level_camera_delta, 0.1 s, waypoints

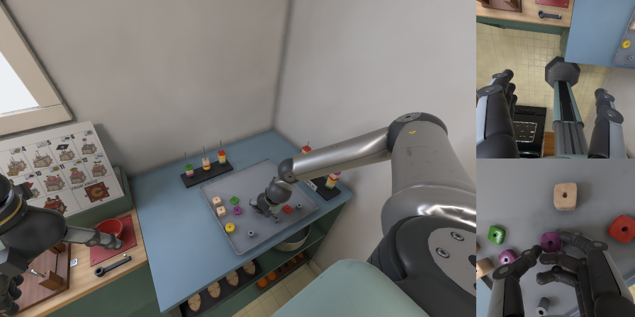R 103 703 475, -10 93 35, 97 17 -17, 0, tips 0 -32 146, 23 14 147, 0 -15 123, -23 -20 110. L -290 364 130, 0 100 0, 85 0 53, 126, tips 0 76 145, 23 -74 147, 0 -74 147, -23 -74 147. Base. Head -32 42. Camera 729, 0 67 74, 100 0 0

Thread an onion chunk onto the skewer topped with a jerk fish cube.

R489479509500499500500t500502500i500496499m500500500r500500500 L500500500500500500500 B500500500 E503501
